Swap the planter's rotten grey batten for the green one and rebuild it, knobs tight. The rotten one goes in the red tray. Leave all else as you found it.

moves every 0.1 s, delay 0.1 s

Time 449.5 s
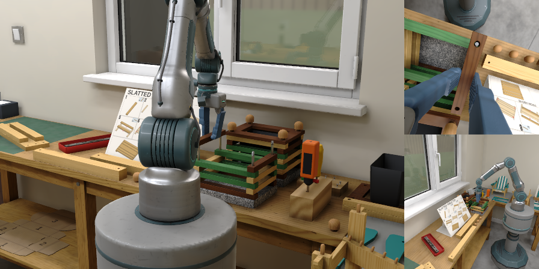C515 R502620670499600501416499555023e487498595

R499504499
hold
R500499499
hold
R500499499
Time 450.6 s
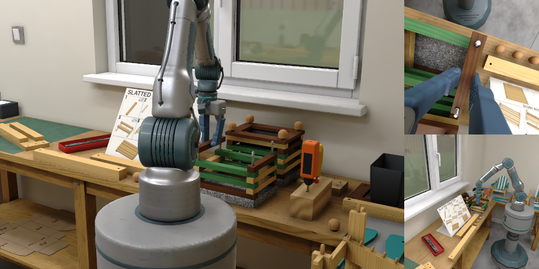C515 R501628670499600500416499555023e488501600

R500513499
R500508498
R500503499
hold
hold
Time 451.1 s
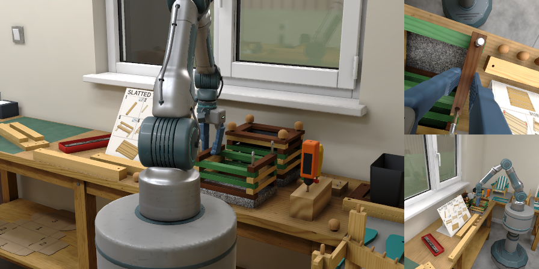C515 R501632670499600501416499555023e488502602

R500501499500500500510
hold
hold
hold
hold
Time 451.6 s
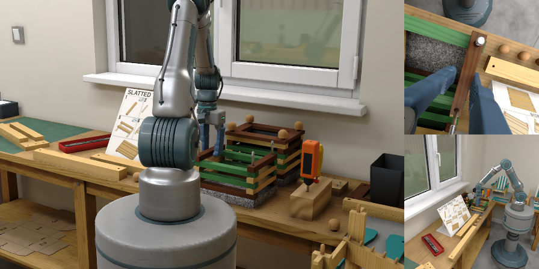C515 R501633670499600500416499555033e488502603

R499494499
R498490500
R498479501
R499468500
R500458499
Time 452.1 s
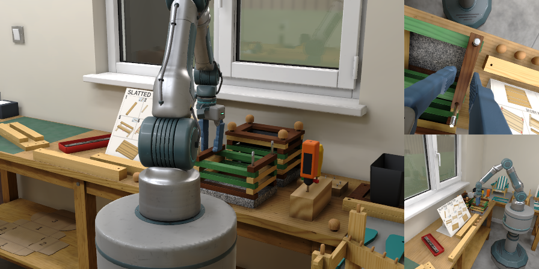C515 R501623670500600501416499555033e487499599

R501454498
R513459493500495500500
R528467486500490500500
R542478478500485501500
R548484474500483501500
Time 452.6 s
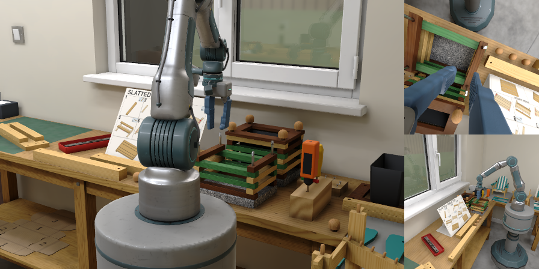C515 R510607665499600501410499544033e488494586

R551488472499482500500
R551488472499482499500
R552488473500482499500
R552488473500482499500
R552488473499482499500
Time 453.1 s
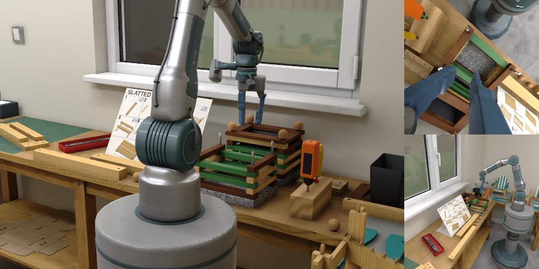C515 R539601650499600501401498510033e495492579

R551488473499482499500
R551488473500482499500
R551489472500481499500
R552489473499481499500
R552491473499482499500
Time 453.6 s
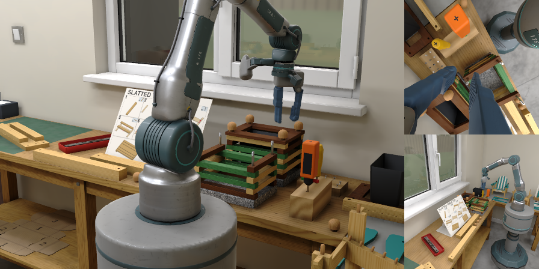C515 R565596636499600501403499478033e503493575

R552493473499482499500
R551496472500482499500
R551499473500481499500
R551503473500481499500
R548513474499483499500
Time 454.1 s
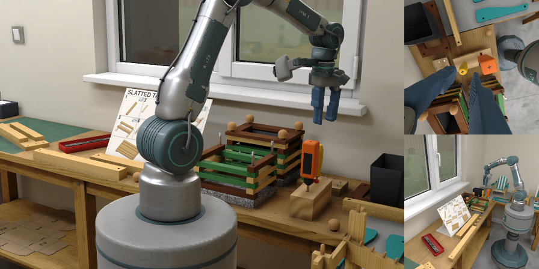C515 R589595623499600501413499450033e516497574

R544524476499485499500
R538536480500486498500
R533543482500488498500
R529547484500489499500
R528548485500490499500
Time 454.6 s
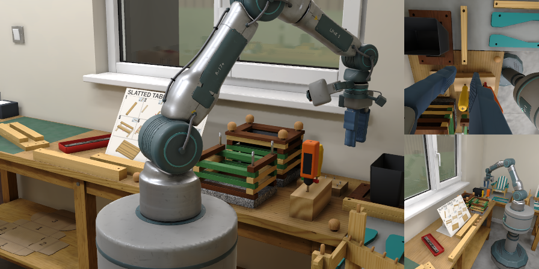C515 R609613613499600500428499431033e532507575

R528549485500490499500
R528548484500490499500
R528547484500489499500
R528547484500490499500
R521542488500492499500
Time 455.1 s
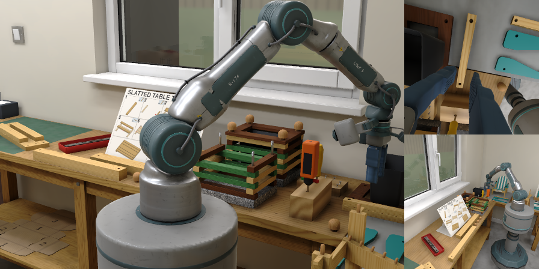C515 R624638605499600500442499419033e549522576

R513534493500495499500
R505519497
R500507499
R499499499
hold
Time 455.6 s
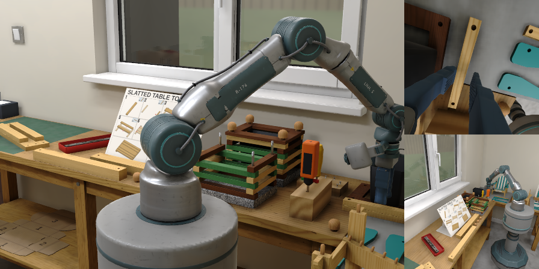C515 R627648603500600500445500416033e555528576

hold
R499499500
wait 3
R501509504
R504520508
R504524508
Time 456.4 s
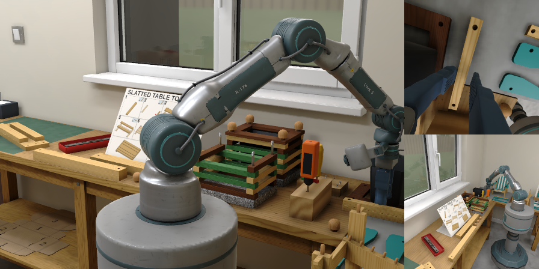C515 R628652604500600500445500416033e556531578

R502518504
R500509501
hold
hold
hold
R499499500500500500479
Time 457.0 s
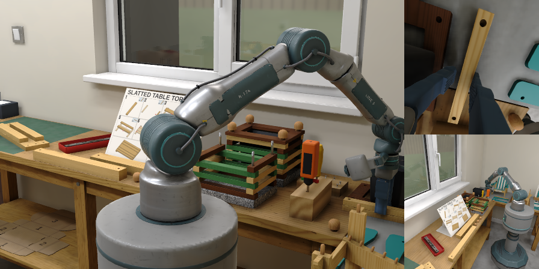C515 R629658606500600500445500416033e558535579

hold
hold
hold
R499495499
R499488499
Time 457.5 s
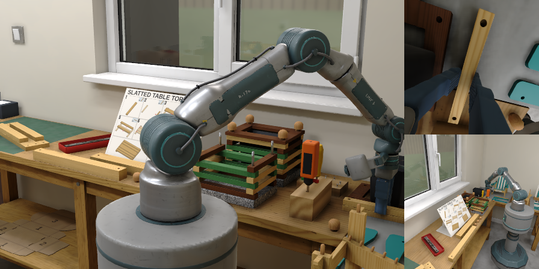C515 R629657606499600500445499416023e558535579

R497474500
R495460502
R492448505
R489444506
R488443507
